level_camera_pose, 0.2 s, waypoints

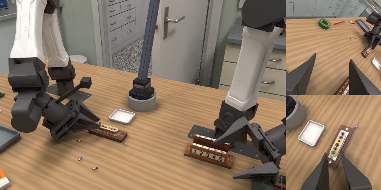R -136 417 569, 65 74 15, 20 2 -98, 30. L 172 348 355, -88 45 -14, -30 -32 90, 75. Camera 457, 0 50 87, 100 0 0
R466604392565574515520502402030 L543587339412545486470468590075

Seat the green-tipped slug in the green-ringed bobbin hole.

R466604392565574516520503402030
